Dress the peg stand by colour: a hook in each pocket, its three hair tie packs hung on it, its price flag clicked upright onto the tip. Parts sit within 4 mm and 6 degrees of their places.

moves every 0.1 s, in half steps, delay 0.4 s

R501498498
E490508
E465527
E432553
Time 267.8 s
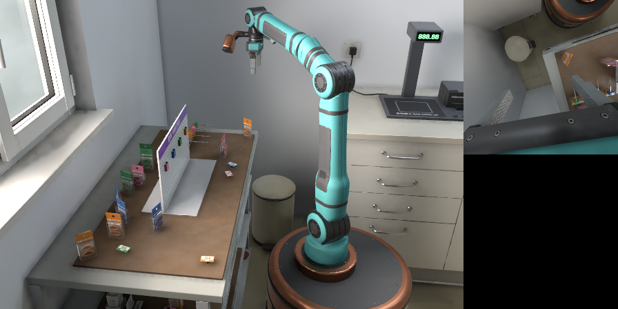C529 R528663752500600500476500403110

E402576
E385589
E386589
E405574
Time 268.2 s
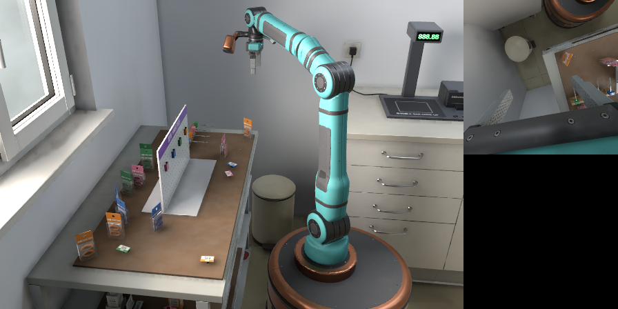C529 R528663752500600500476500403110

E438548
hold
hold
hold
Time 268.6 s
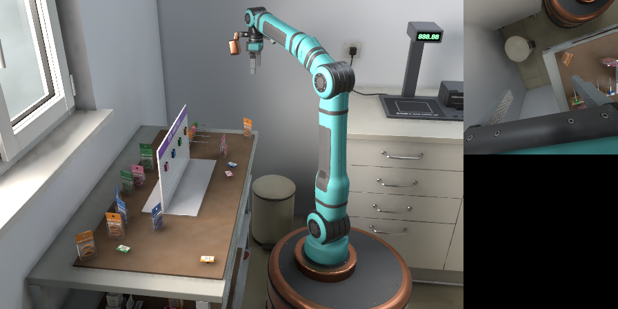C529 R528663752500600500476500403110

hold
hold
hold
R488506493501498504460
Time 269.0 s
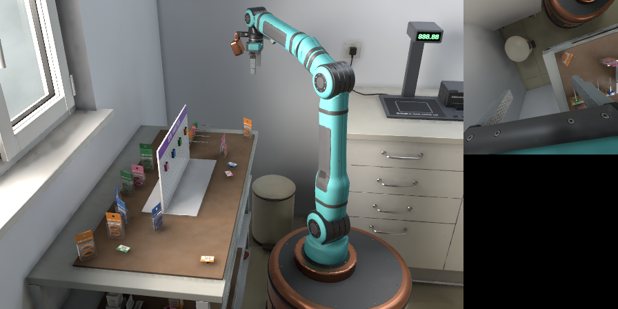C529 R528663752500600500476500403110

R472520488501496506460
R444542481503494512460
R420562474504492516462
R396580467505490521500
R381590462506490525500
R374596460506490527500
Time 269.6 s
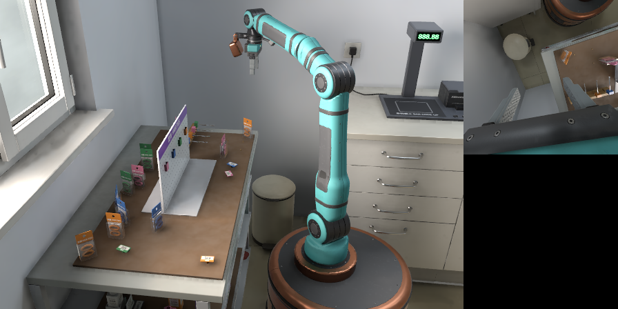C529 R525665751498600500477500403069

R370598459505492530500
R371598459505494530500
R372596457505496530500
R374594458504498528500
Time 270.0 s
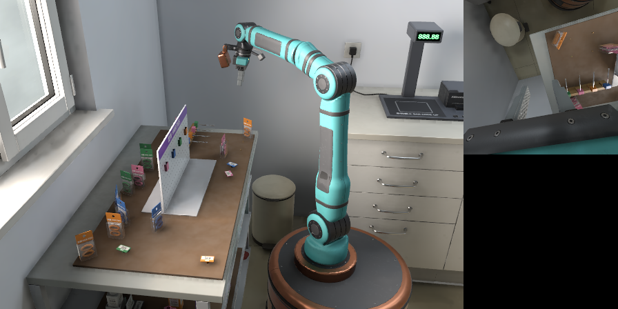C529 R508679746487599502483500402042

R379588459504500526500
R394578464503500524500
R411564470503500520500
R436546477502500516500
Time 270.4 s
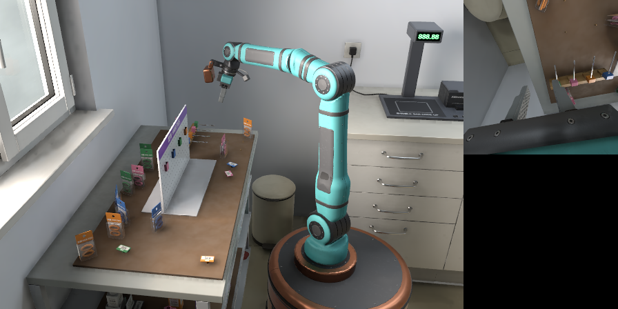C529 R485696739471596504486500401042

R455530484502502512500
R476516489
hold
hold
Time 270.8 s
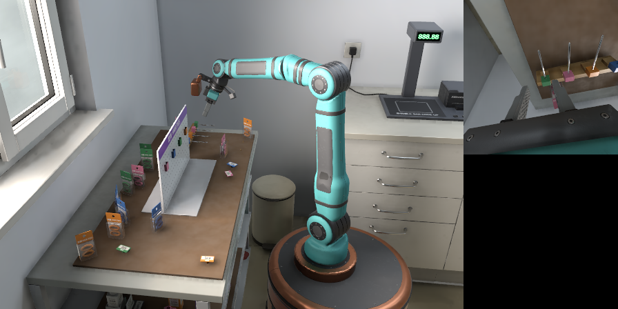C529 R469708734460592506486500401042

R502496498
hold
hold
hold
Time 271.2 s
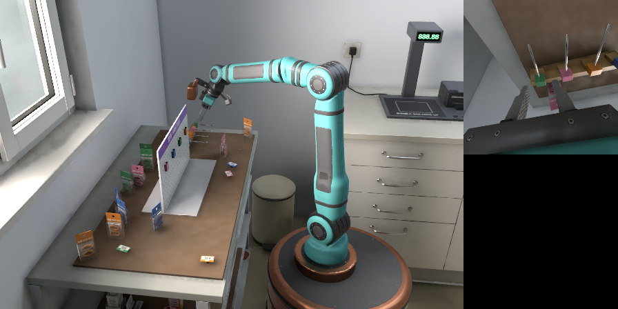C529 R463713732456589507485500401042

hold
R502494498
hold
hold
R501496496
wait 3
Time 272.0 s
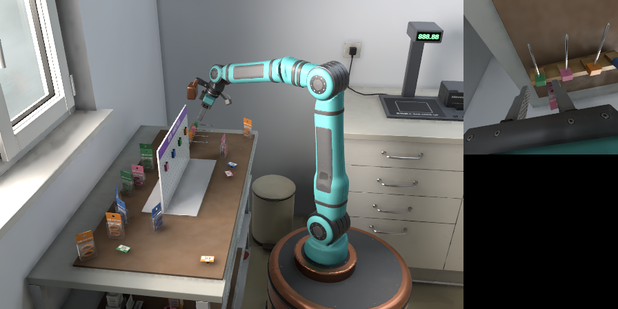C529 R463712732456589507485500401042

R498510500500498500500
R492524501
R484540502
R480544503
R482540501
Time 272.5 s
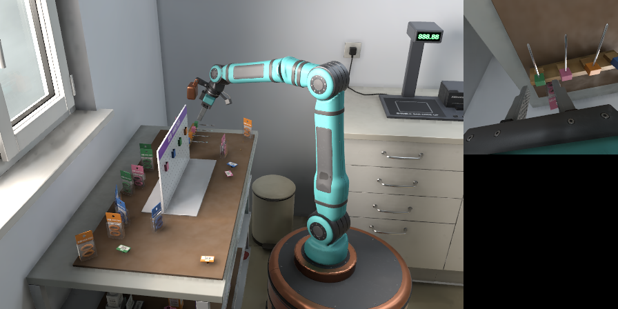C529 R463712732456589507485500401042

R486530500
R492516499
R498504498500500500500
hold
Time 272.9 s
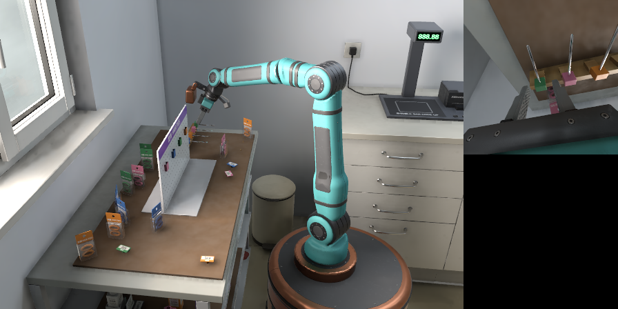C529 R461718733456589506486500401042

R502496498500500500460
R502496498500500500460
R502498500500500500466
R502498498
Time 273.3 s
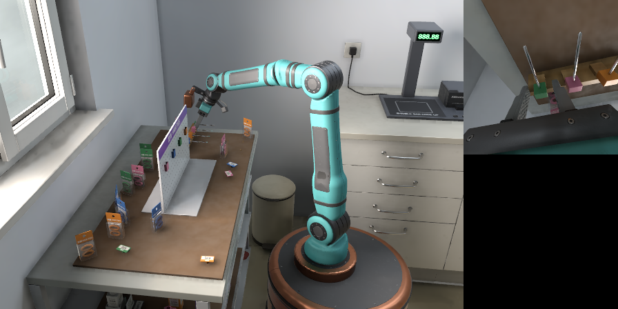C529 R459722733456589506486500401042

hold
hold
R500480498
R500462498
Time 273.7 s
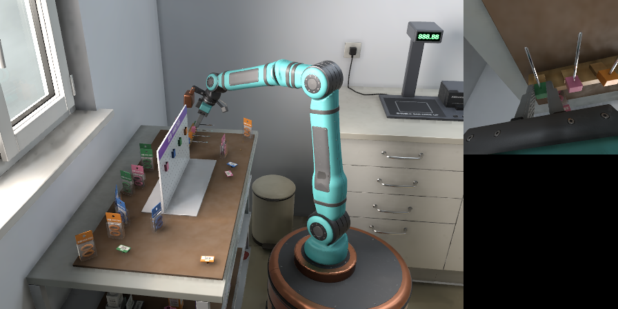C529 R459722733456590506486500401021

R501438496
R503422492
R506408473500502500500
R510404444500504498500
R517410407499506496500
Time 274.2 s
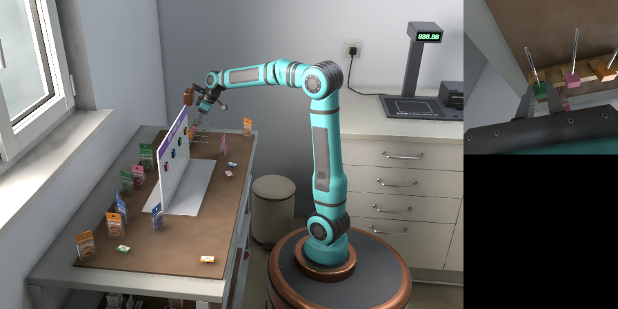C529 R459719733456590506486500401021

R521420373499508494500
R525434352499508494500
R526442343499508494500
R527450340497506494500
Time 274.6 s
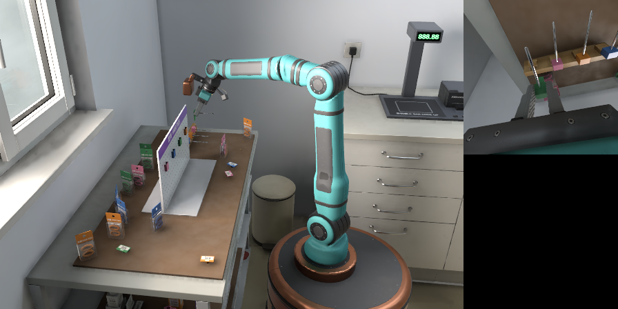C529 R460706729456590506485500401021

R527454338496504493500
R522460336
R520462336499500494500
R513464335500498498500
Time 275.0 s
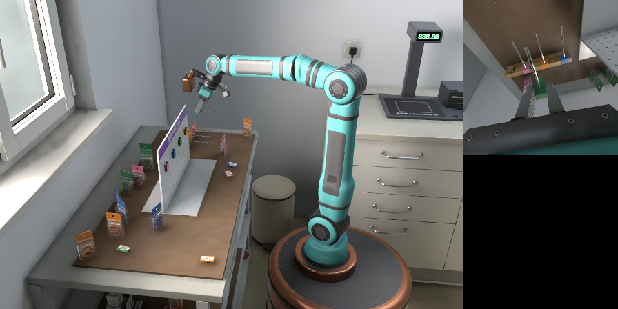C529 R464693703460591509480501402021

R506466335500494500500
R497468337499492504500
R489472343500490508500
R484476360498490511500
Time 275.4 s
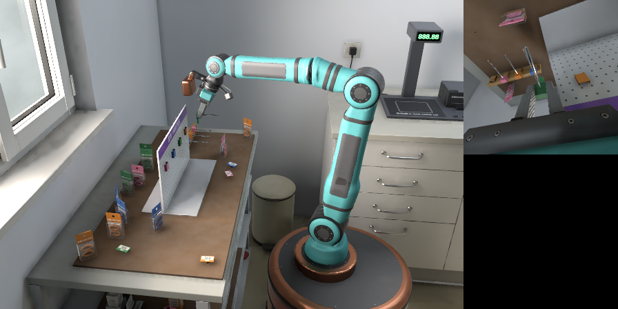C529 R467686676464593509479501402021

R484480383500492510500
R487486413499494508500
R490490441499496506500
R495494466
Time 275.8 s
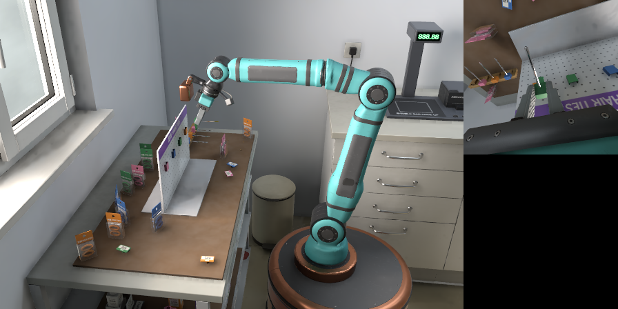C529 R467682652462592508482501402021

R498496486498498502500
hold
hold
hold
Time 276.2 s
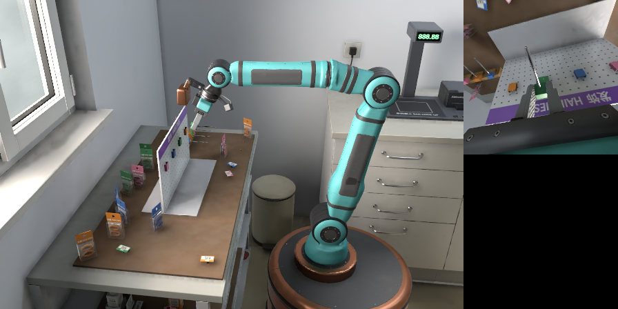C529 R464679634457590507486501401021

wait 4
R486500504
R469502506500500502500
R451506509
R445508510500502502500
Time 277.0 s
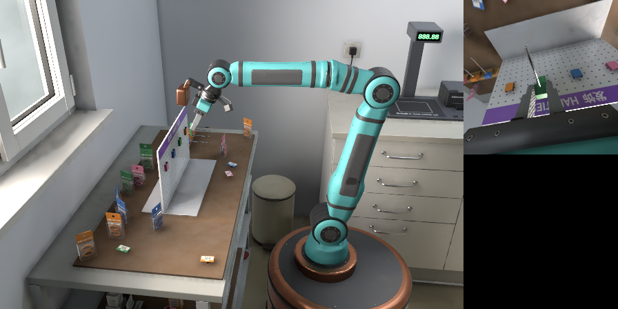C529 R464679633456590506486500401021

R450506507
R462506505
R478512503
R490518501
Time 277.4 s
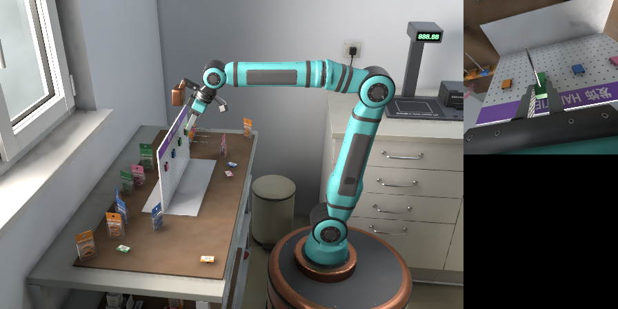C529 R460680634456589506486500401021

R498526500
R502532500
R502534500
R504528499
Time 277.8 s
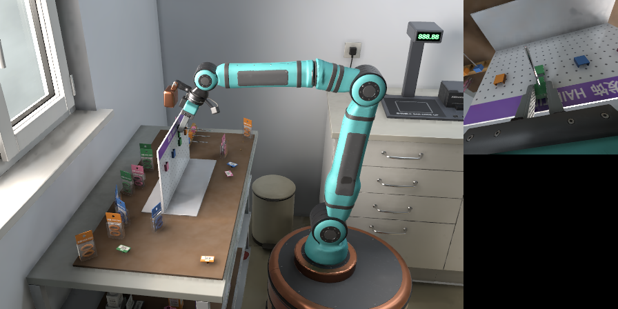C529 R452682635455589507485500401021

R504518499
hold
hold
hold
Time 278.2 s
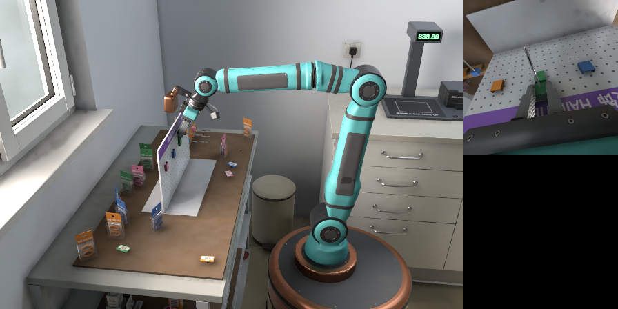C529 R452687635455589507485500401021

R502498500500500500521
hold
hold
hold
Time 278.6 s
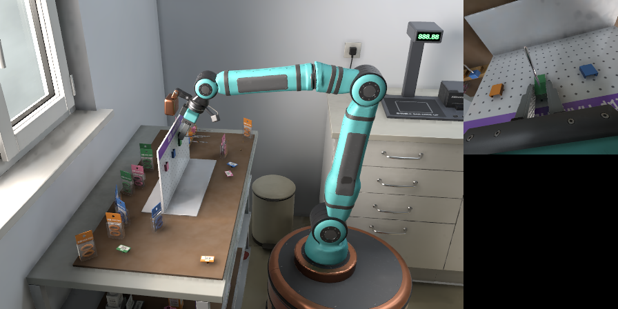C529 R452689635455589507485500401021

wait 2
R510484499
R518468499
R529448502
R536440509498502502500
R541454532497506505500
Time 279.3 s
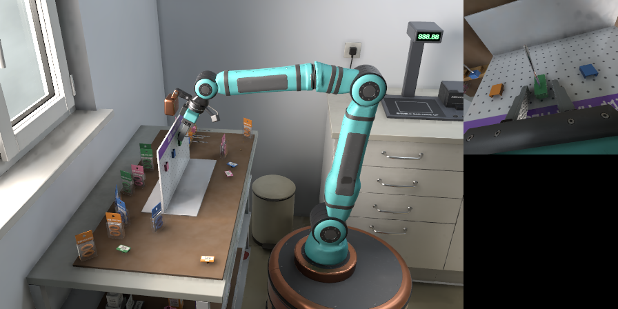C529 R452689635455589507485500401042

R544476562493510509500
R544506598490516514500
R542528623487524517500
R538548637485528519500
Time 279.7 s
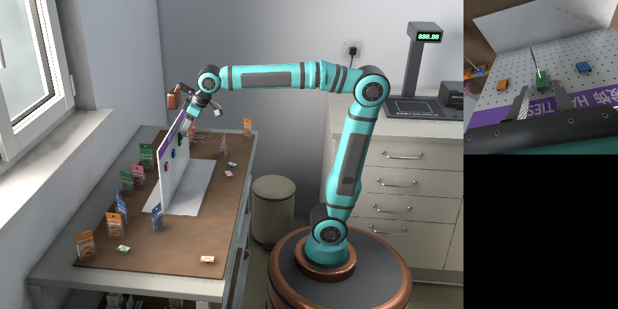C529 R456683636455589506485500401042

R532560643486530518500
R523572641490526515500
R512582635495520510500
R494592619505502502500
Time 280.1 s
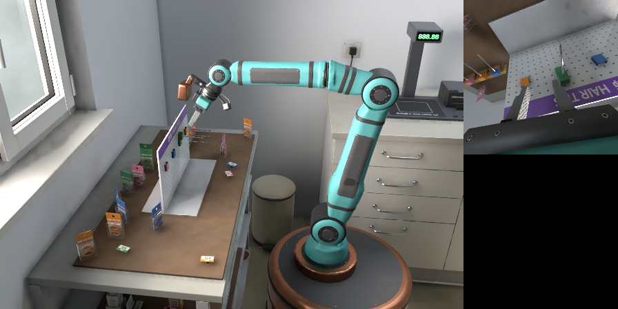C529 R463682650449586505477493403042

R477598599516484496500
R462592573522472491500
R458576549524468491500
R466552525521472494500
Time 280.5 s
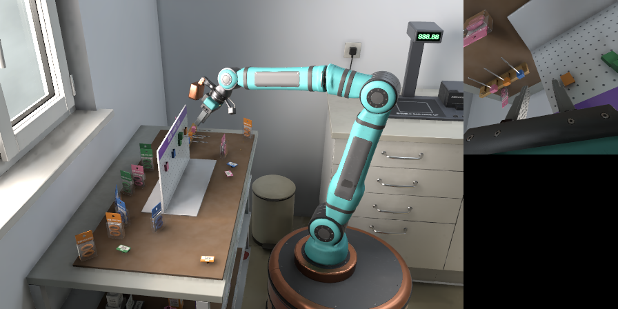C529 R467693673443582507464483408042

R474532513516478496500
R487516505
hold
R500500500
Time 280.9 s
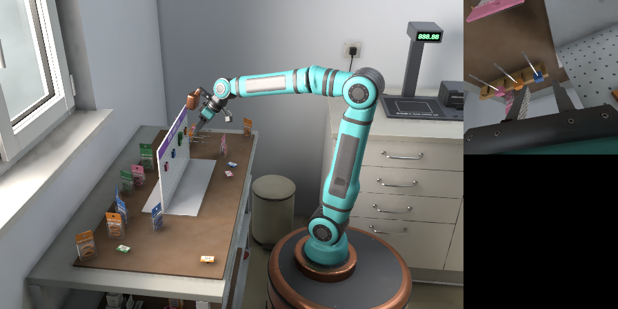C529 R461709688444583508476493403042

hold
hold
R494510499500498500500
R488522500
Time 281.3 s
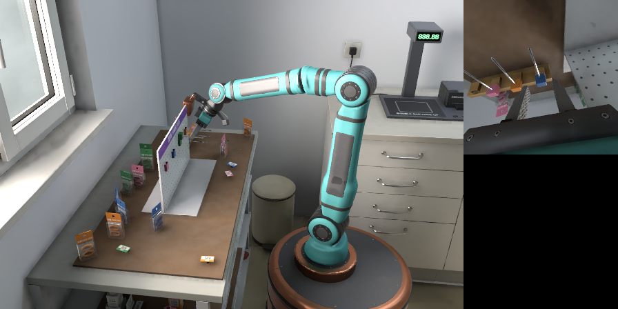C529 R458713689445583508485500401042

R480534501
R476540502
R478536501
R484526502
R492514501
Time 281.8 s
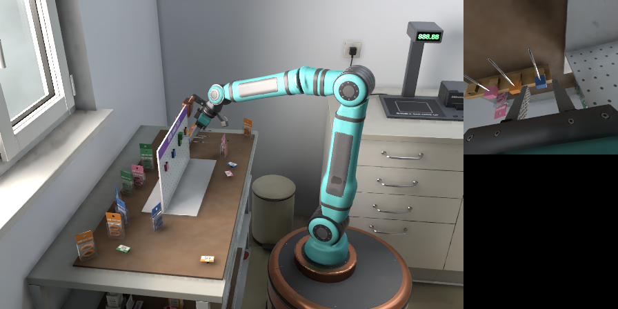C529 R457715689445583508486500401042

hold
hold
hold
R502498498500500500460
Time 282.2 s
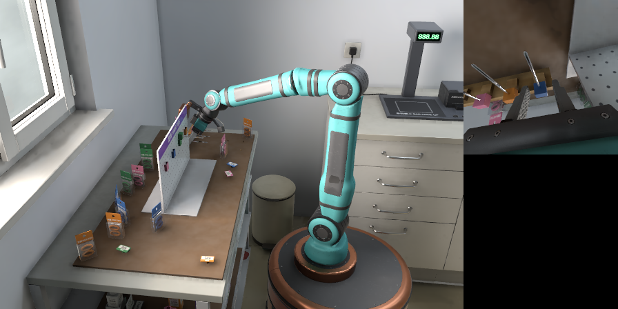C529 R453722690445583508486500401042

R502498498500500500460
R502498500500500500460
hold
hold
hold
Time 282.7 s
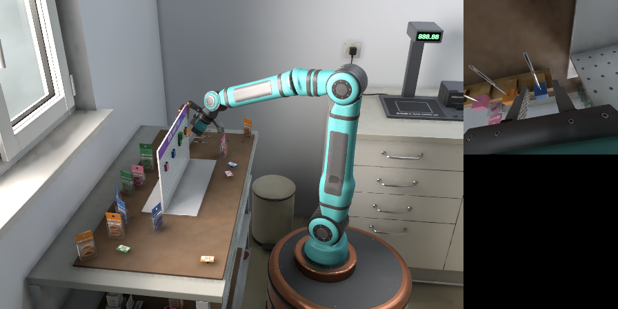C529 R452722690445583508486500401040

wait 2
R502482498
R502466498
R502444498
R504428497500502500500
R521408493494512503500
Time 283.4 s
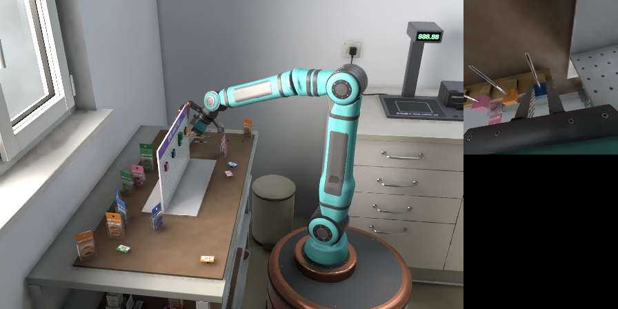C529 R452722690445583508486500401021

R540394486490524503500
R563388465490532502500
R573392440492534500500
R566402411499524496500
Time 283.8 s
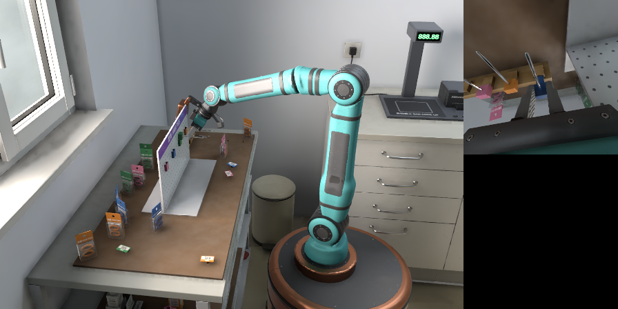C529 R453715690445583508486500401021

R551412388507510496500
R529422373512496498500
R510430362515488501500
R495438357512484504500
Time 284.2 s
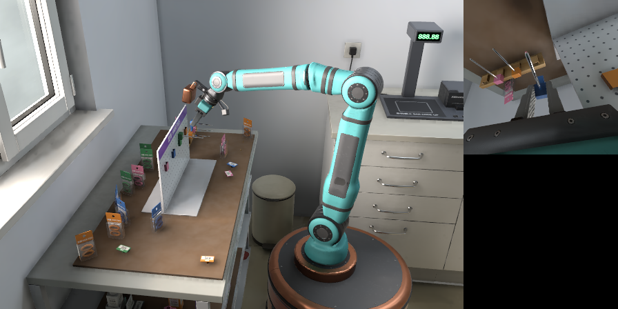C529 R459700687446583511473495404021

R485446351511482507500
R479456347507480508500
R475470345502480508500
R476488345497482503500
